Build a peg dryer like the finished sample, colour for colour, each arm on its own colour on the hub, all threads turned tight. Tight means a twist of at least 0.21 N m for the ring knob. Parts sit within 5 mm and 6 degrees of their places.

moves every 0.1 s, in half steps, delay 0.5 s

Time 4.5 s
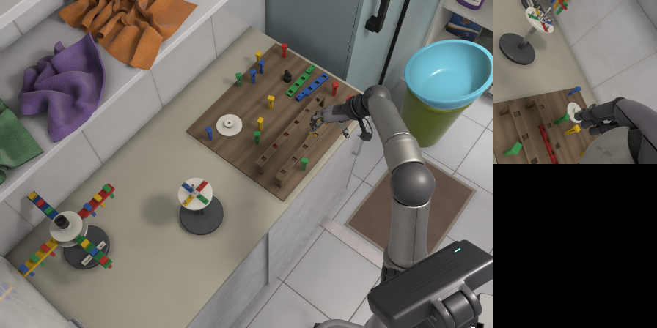C562 R549805434500600500404500528081t513490603i518589604m503590605r489590602e579740360

R500498497
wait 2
Ri501500500r500491501
Rm501500500r500464495
Ri502500500m502500500r502446473
Rr502456456
Rr502480460
Rr501497478
hold
Rr500500497
Rr500500499 B502497497
B506490490
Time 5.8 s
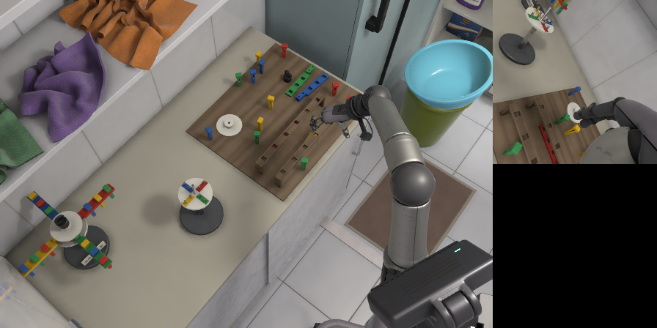C562 R549804434500600500404500528081t513490603i520589604m505590605r491534569e579740360

B512479481
B518468472
B524458463
B527450456
B530445451
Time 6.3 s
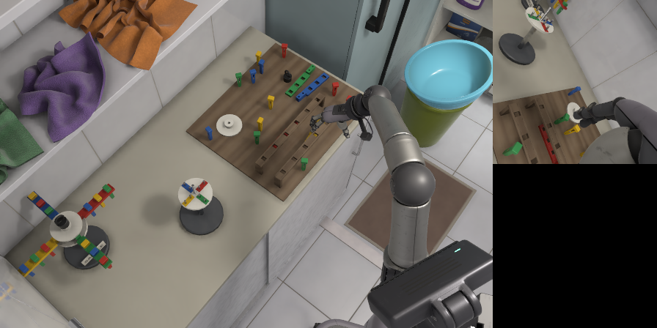C562 R549804434500600500404500528081t513489603i520589604m505590605r492534556e579740361

B531442448
B532440446
B531441447
B530445451
B527450455
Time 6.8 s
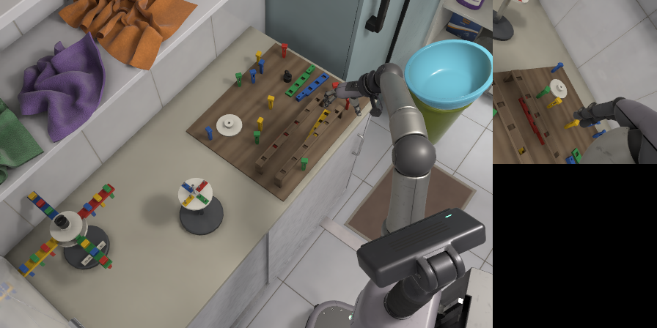C562 R563804461500600500408500540081t513489603i520589604m505590605r492534556e585740387

B524457461
B519466469
B514477479
B507487489
hold
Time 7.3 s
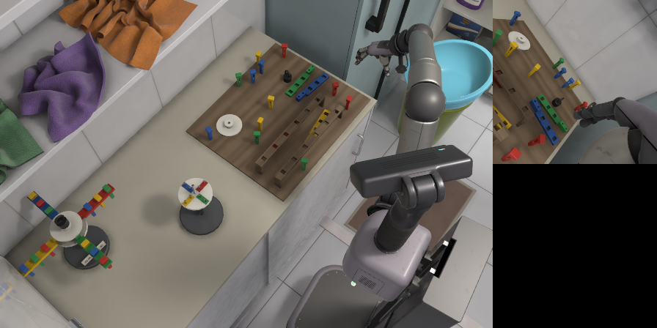C562 R591805498500600500417500556081t513489603i520589604m505590605r492534556e598740419

hold
R500498497
hold
hold
hold
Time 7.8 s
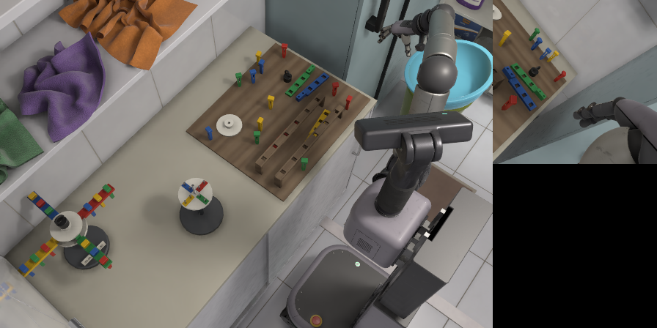C562 R605805512500600500422500563081t513489603i520589604m505590605r492534556e604739431

hold
hold
R474522511t500508501i500489501m500492500e477508519
R446548526t500512501i500485501m500488500e448518539
R411580546t500512501i500487500m500488500e413536564
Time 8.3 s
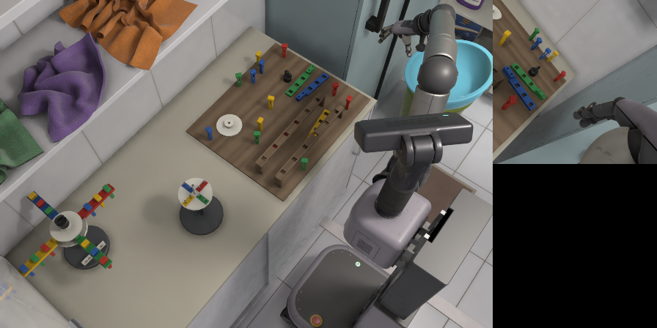C562 R605805511500600500422500563081t513489603i520589604m505590605r492534556e604740431

R386602558t500512500i500489500m500488500e407552575
R371618566t500512500i500488500m500488500e417564578
R367626568t500513500i500488500m500488500e437570578
R366628569t500512500i500495500m500488500e452578578
R363628569t500505500i500495500m500495500e454588577
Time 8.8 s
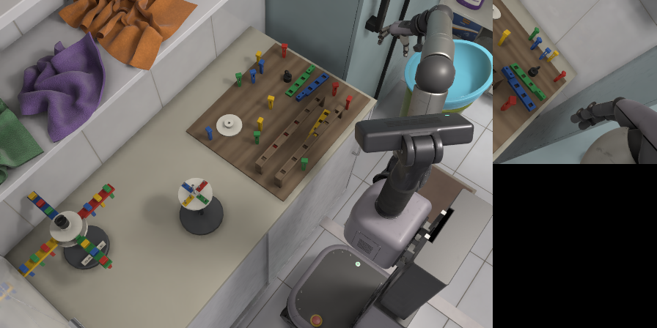C562 R601808513500600500422500563068t513498605i520577606m505581605r492534556e598742436

R361626571t500503500m500495500e448604574
R363626569t500499500i500499500m500499500
R368620566t500508498i500496499m500494498r500500499
R381612559t500503500i500499500m500499500r500500499
R406596546t500507499i500496499m500497499
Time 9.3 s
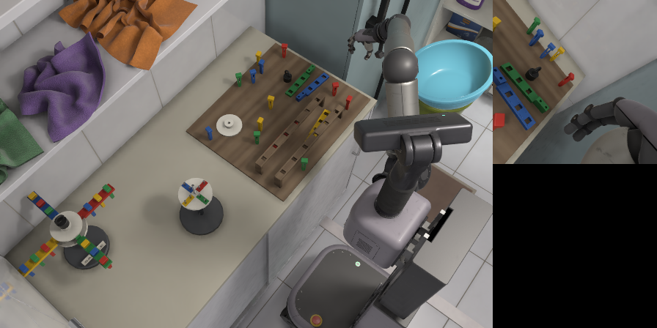C562 R577831527500600499422501563035t513516605i520563605m505563605r492534556e585755451

R432578532t500498501i500501501m500501501r500500501
R461550519i500501500r500500501
hold
Rt500499500m500501500
hold
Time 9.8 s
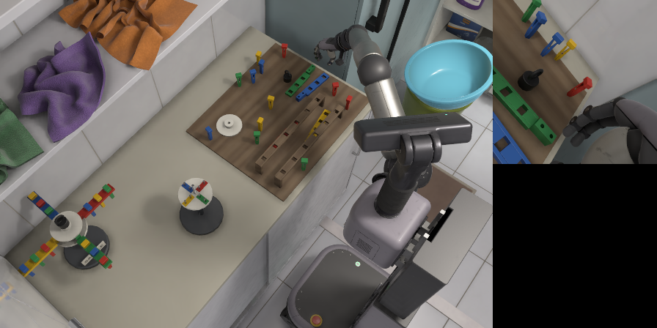C562 R552855540501600499422501563025t513520604i520559605m505559605r492534555e574778462

hold
hold
hold
hold
R498494496
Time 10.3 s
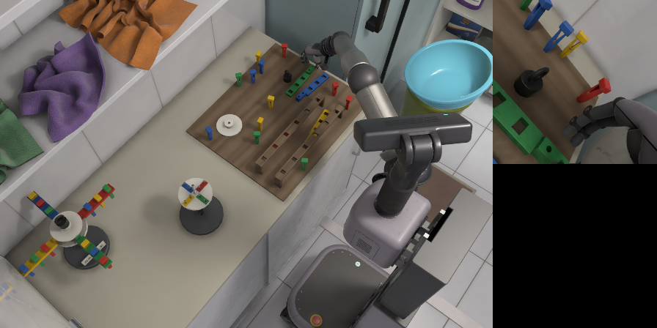C562 R546863543500600500422500563028t513519605i520559605m505559605r492534556e573786464

hold
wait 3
R500514497
R498530496500498500500
R501538496
R500534497t500505500i500497500m500496500
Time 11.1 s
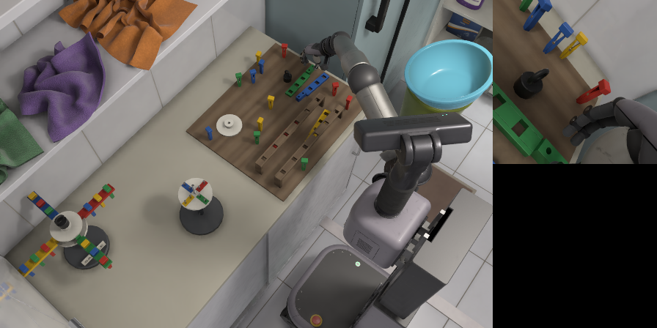C562 R545863543500600500422500563028t513519605i520559605m505560605r492534556e573786464

R500524497i500496500m500495500
R500514497t500505500i500496500m500495500
Rt500504500i500496500m500495500
Rt500504500i500496500m500495500
Rt500504500i500496500m500495500
Rt500501500i500496500m500499500
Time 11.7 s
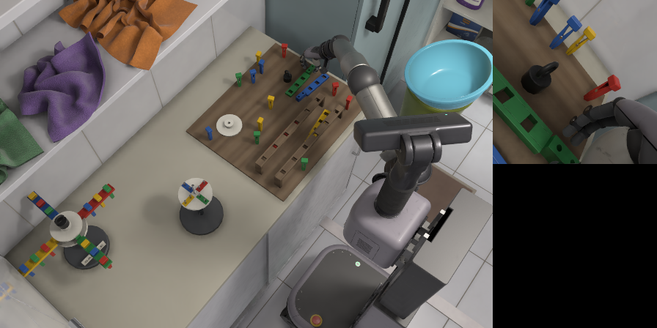C562 R545868543500600500422500562024t513521605i520558605m505558605r492534556e573790465

Rt500499500i500495500m500501500
Rt500507498i500498499m500496498r500500499
Rt501518494i499494498m500491497r500500498
Rt503527489i498491496m499488495r500500497
R500498497t503527488i498489495m499487494
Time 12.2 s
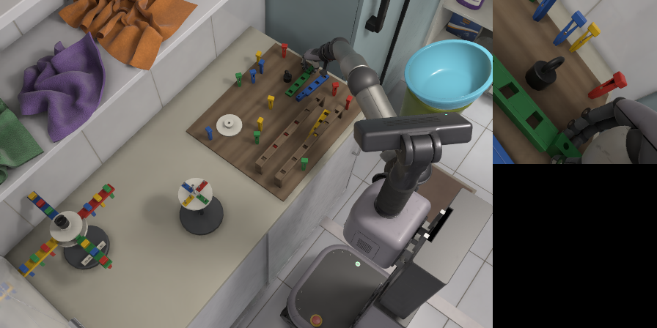C562 R545870543500600500422500562014t513526605i520552605m505552606r492534556e573791465

Ri498488495r500500498
Rr500500498
Rt503525489m499486493r500500498
Rr500500498
hold
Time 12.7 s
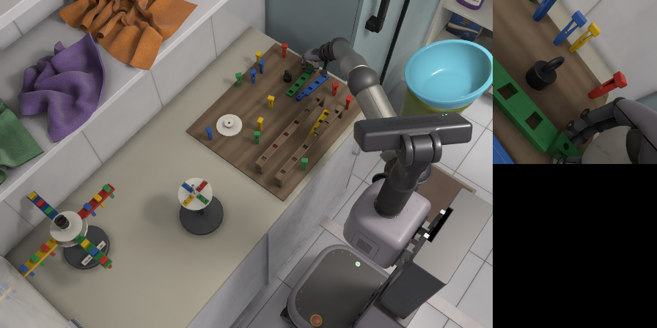C562 R545870543500600500422500562011t513528604i520551605m505551605r492534553e573791465

Rr500500498
hold
R500480497
R500446497500498500500r500501498e492468488
R492412476500490500500
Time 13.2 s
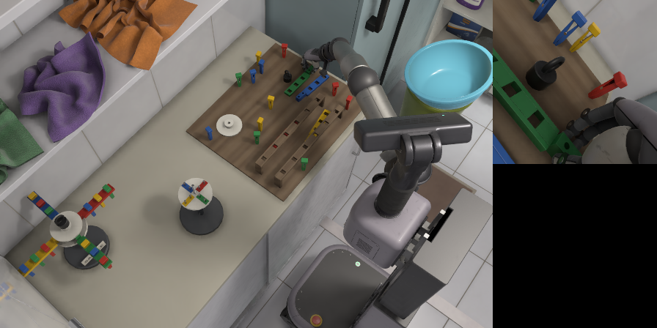C562 R545870543500600500422500562010t513528604i520551605m503550605r492534550e573791465

R476392440500476500500
R459396394500464500500
R446416358500456500500t502525489i498487495r500501499
R438436334500452500500e490380423
R432452323497450500500e490396420
R429458317497448500500e490410417
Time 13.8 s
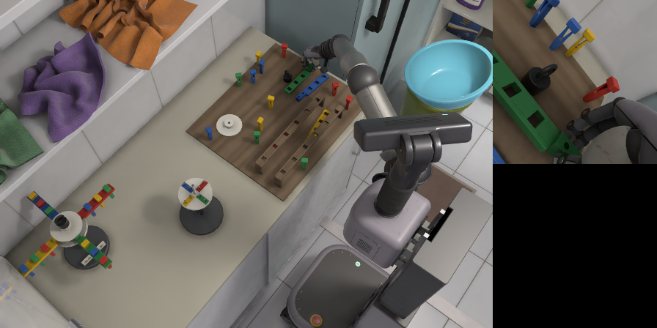C562 R545862541500600500420500561010t513528604i520551605m503550605r492535548e572782463

R427462316497448500500e492420417
R429462315497448500500e492428417
R430464316497448500500e492438417
R429464317497450500500e489446414
R425464319497450500500e487456414
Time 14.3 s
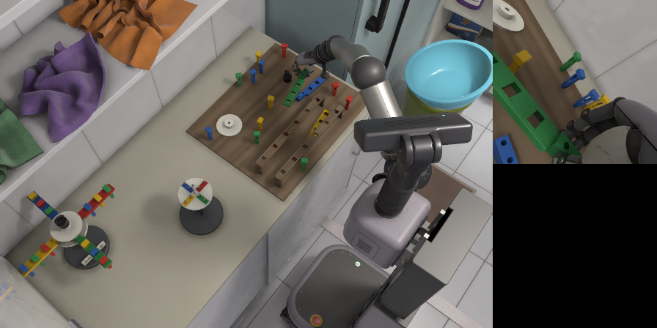C562 R534848515500600500407500536010t513528604i520551605m503550605r492536547e570760449

R419464322497450500500e482464413
R409464327497448500500e474476416
R400464334497448500500e466488419
R389464340497450500500
R383464346497450500500e464506445
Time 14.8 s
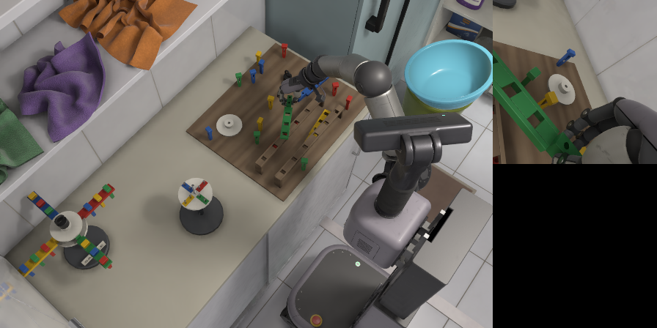C562 R520841480500600499400500503010t513528604i520551605m503550605r492536547e569747432

R379464348497450500500t501525489e468512470
R378464349497450500500e468518490
R378462349497450500500e460526502
R376462351499450501500e449538505
R376462351499450501500e439552504
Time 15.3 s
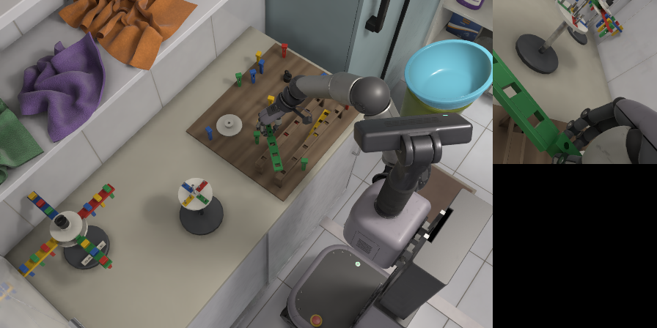C562 R501834448500600498405500470010t513528604i520551605m503550605r492536546e562745417

R380464356499452501500e428568504
R387466366496456502500e422582502
R406478386496464502500e426586500
R429498415499474501500e439580501
R455508445499484501500
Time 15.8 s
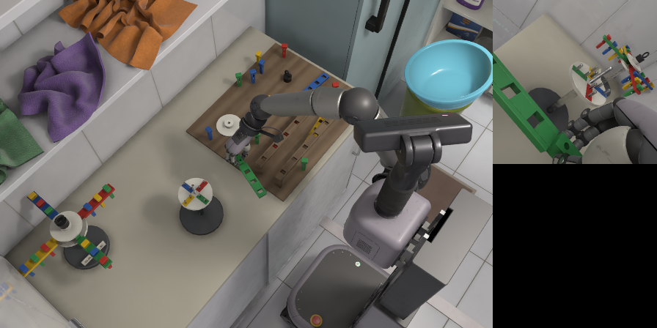C562 R478827420502600497420500440010t512528604i520551605m503550605r492536546e554750415

R476510470
R491504486499496501500
hold
hold
hold
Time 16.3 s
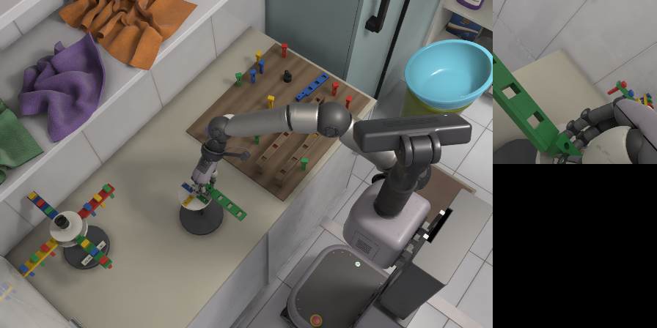C562 R459824397503600497439499421010t512528604i520551605m503550605r492536546e541765415

hold
hold
R501500501
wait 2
R501500501501500501500
R503502500502502504500
R503506500e505496513
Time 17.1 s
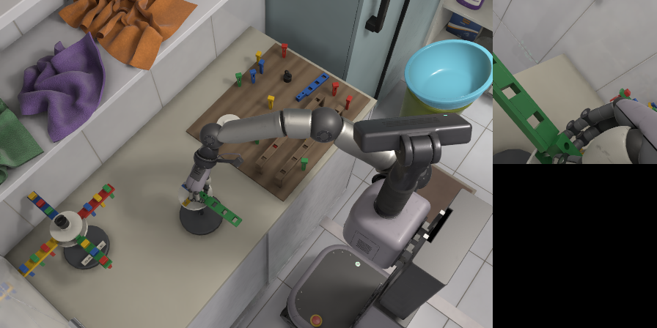C562 R457825394503600496441498419010t512528604i520551605m503550605r492536546e540767415

R501508499e504500517
R501508499
Rt501525490i497486495m501486493
hold
hold
hold
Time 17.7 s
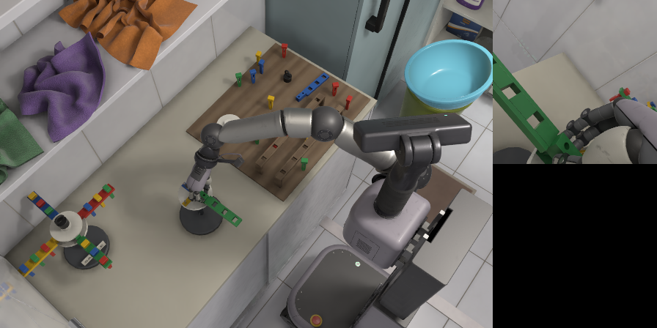C562 R457825395501600496440498420010t512528604i520551605m503550605r492536546e540767417

R500508500
R500516500
R500520500
R500518500t501520492i500490496m500490495
R500512500t500507498i500497499m500496499
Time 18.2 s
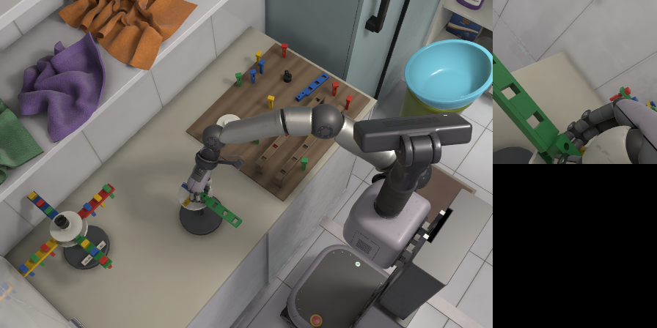C562 R457826395501600497440498420010t512528605i518551605m504550605r492536546e540767418

R503508500t500499500i500501500m500501500
R503502500t500498500i499502500m500502500
R501498499t500497500i499503500m500503500
R501492499t500496500i499504500m500504500
R501484499t500493500i500507500m500507500r500499504
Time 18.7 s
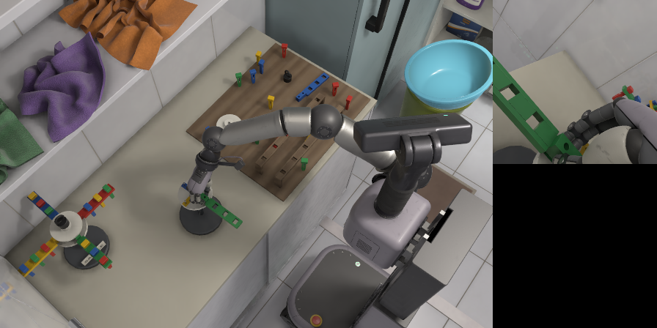C562 R457829395501600496440498420011t512527605i519551605m504550605r492536546e540768418

R501470499i501505500r500498506
R501460499t501497500i502503500m501503500r500498507
R500464500
Rr500500503
hold
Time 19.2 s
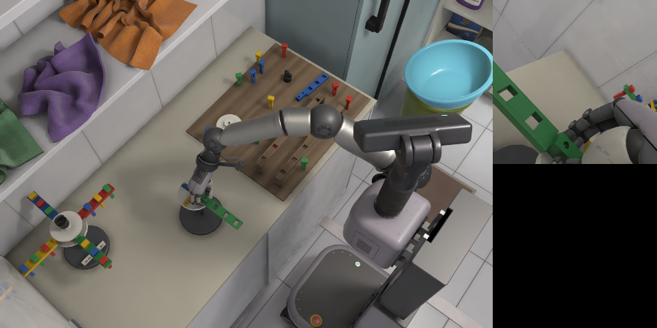C562 R457829395501600497440498420019t512523605i518555605m504555606r492536547e540768418

hold
R500498497r500500501
hold
R503494500
R510474509500504500500
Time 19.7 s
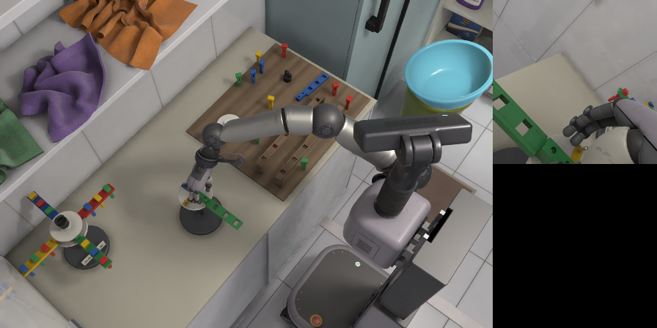C562 R457824395501600497440498420028t513519605i520560605m505559605r492534554e541766418

R521452527500512500500
R545450563500524500500
R572462602500536500500
R593478629500544500500
R605488646500548500500
R608494648501550499500e614438548
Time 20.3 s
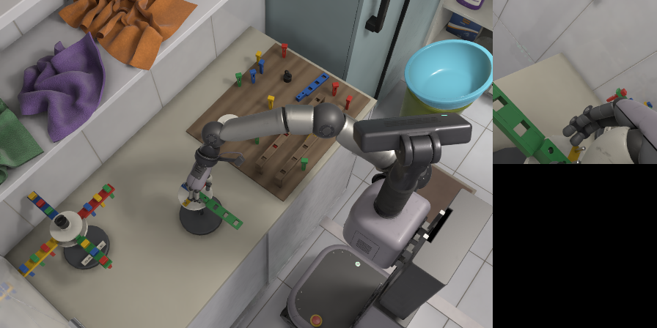C562 R458821396501600497439498421028t513519605i520560605m505559605r492534556e542764418

R609498650503550500500e608450539
R608500648501550499500
R609500650501550499500
R609500650501550499500
R609500650501550499500
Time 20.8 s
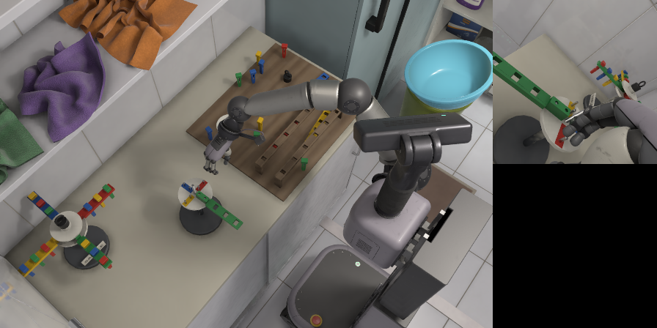C562 R474816420499600497420498441028t513519605i520560605m505559605r492534556e561750428

R608498648501550499500
R607500650501550499500
R607500650501552499500e558496510
R607500650501552499500
R607498650503552497500
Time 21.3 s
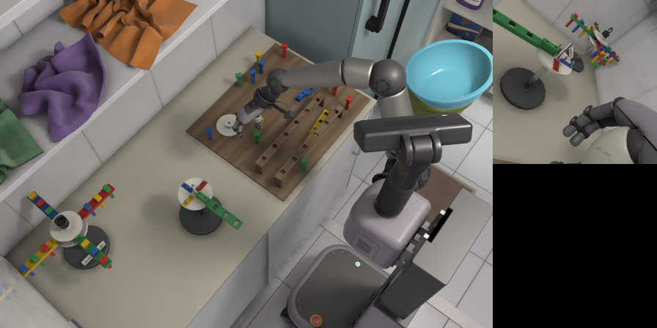C562 R494816449499600498404498470028t513519605i520560605m505559605r492534556e580744435

R607498650503550497500
R607498650503550497500
R607498650501550499500
R605498651501550499500
R607500650501550499500
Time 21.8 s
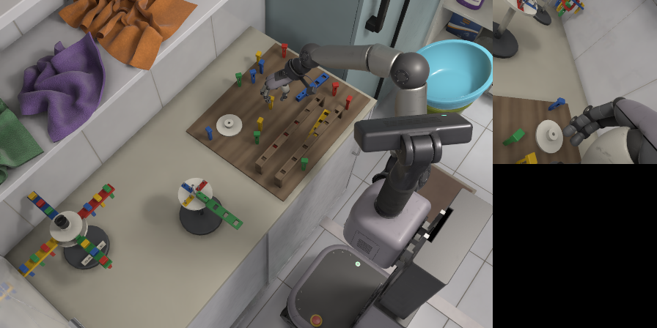C562 R515816478498600498400498504028t513519605i520560605m505559605r492534556e592744438

R607500650501550499500
R607500650501552499500
R604498647503550497500
R598498639503548497500
R586498620503540497500
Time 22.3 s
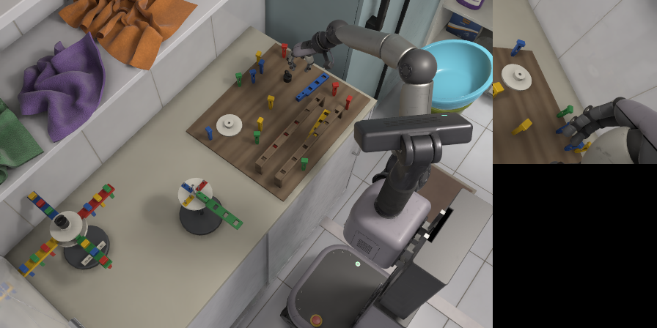C562 R535816508499600499407499536028t513519605i520560605m505559605r492534556e597747444

R570498598501534499500
R546498562
hold
hold
R501496501501502499500
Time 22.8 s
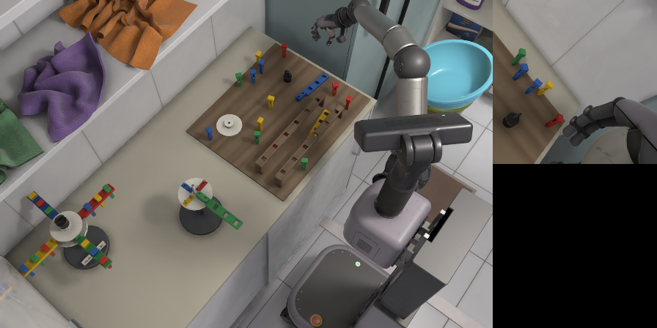C562 R555816536500600499423500564028t513519605i520560605m505559605r492534556e596757454

hold
hold
B500501500
R500498497 B500509500
B500523500
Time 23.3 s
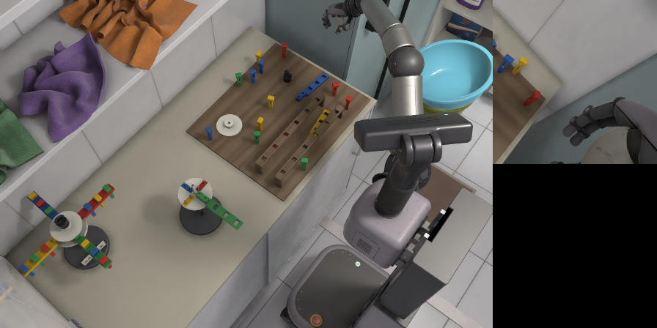C562 R561816544500600500430500571028t513519605i520560605m505559605r492534556e595761457

B500539500
B500551499
B501557499
B501558499
B501552500
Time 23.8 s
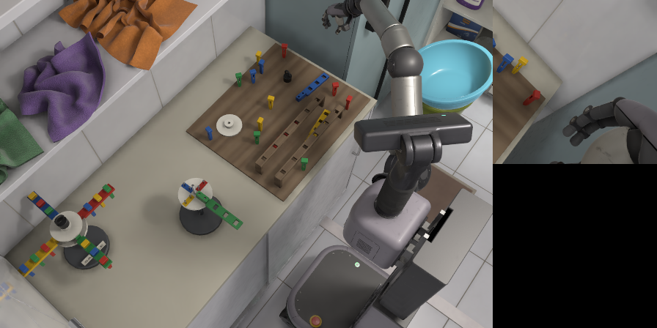C562 R559817542500600499430500571028t513519605i520560605m505559605r492534556e592761454

B500542500
B500527500
hold
hold
hold
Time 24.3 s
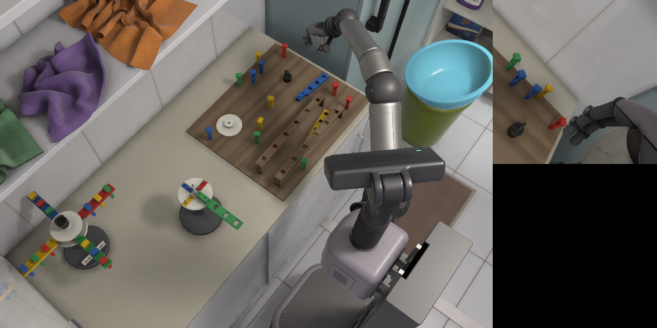C562 R540816519501600500430500571028t513519605i520560605m505559605r492534556e575761433

hold
hold
hold
R500498497
hold
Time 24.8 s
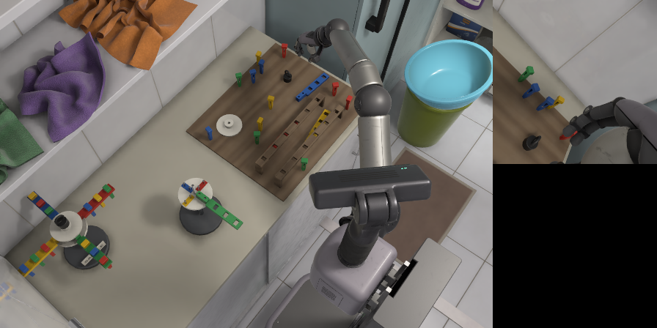C562 R537817515500600500430500571028t513519605i520560605m505559605r492534556e571762428

hold
hold
R500524497
R500556497
R501600499
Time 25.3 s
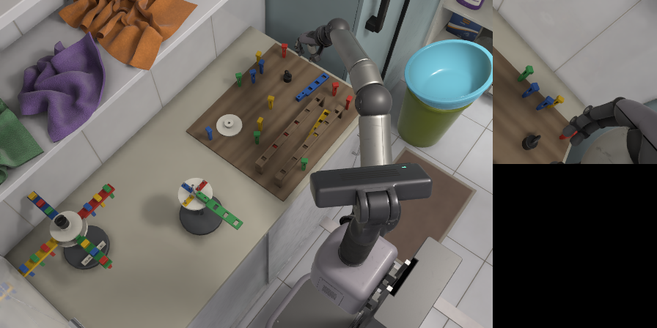C562 R537816514500600500430500571028t513519605i520560605m505559605r492534556e571761428

R500630500
R500648500
R500656500
R501648499
R501632499
R503608497
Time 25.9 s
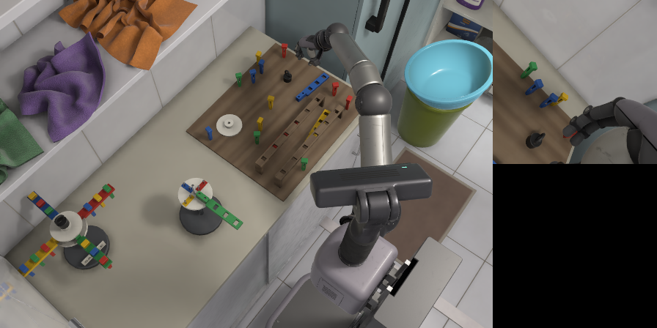C562 R537826514500600500430500571028t513519605i520560605m505559605r492534556e572765430

R501582499
R501552499
hold
hold
R500500497
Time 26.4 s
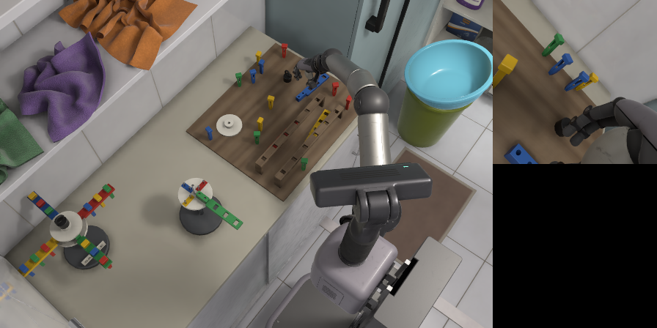C562 R537854515501600500430501571028t513519605i520560605m505559605r492534556e573778437

hold
hold
hold
hold
R498496496
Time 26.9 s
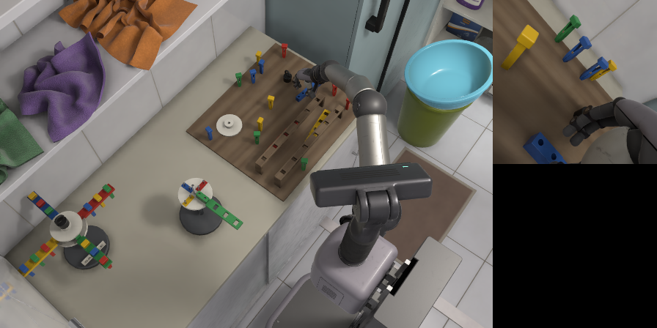C562 R537863515500600500430500571028t513519605i520560605m505559605r492534556e573782438

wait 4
R500514500501500501500
R500530500
R500540500
R501536499t500505500i500496500m500495500
R501524499t500506500i500495500
R500514497t500506500i500495500m500494500
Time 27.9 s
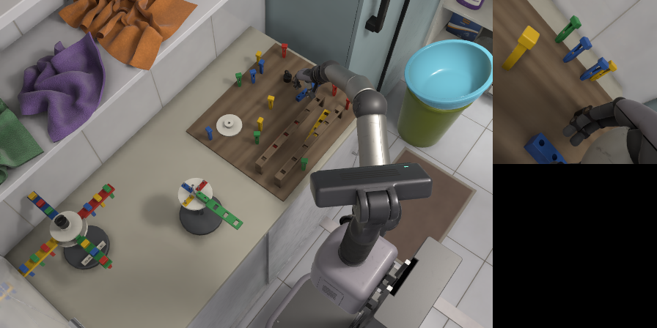C562 R537863515500600500430500571028t513519605i520560605m505559605r492534556e573782438

Rt500505500i500495500m500494500
Rt500505500i500495500m500494500
Rt500505500i500495500m500496500
Rt500500499i500494500m500500499
Rt500508498i500497499m500496498
